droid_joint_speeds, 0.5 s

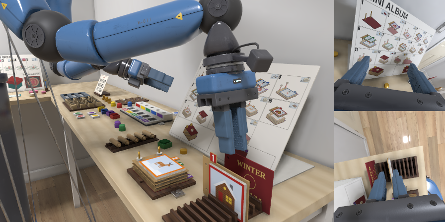R joints 2 36 66 -9 -94 -133, 672 -267 149, 14 -16 -98, -76 -65 0, 19. L joints -37 -14 118 -50 -56 -103, 495 85 197, 91 12 -39, 27 -90 35, 88. Torso joints 794. Base. Camera 633 -674 317, -18 95 -26, 98 18 -2

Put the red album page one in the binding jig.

[0.00, 0.00, 0.00, 0.00, 0.00, 0.00, 0.80, 0.02, -0.01, 0.00, 0.02, 0.04, -0.05, 0.07, 0.000, 0.000, 0.000, 0.000]
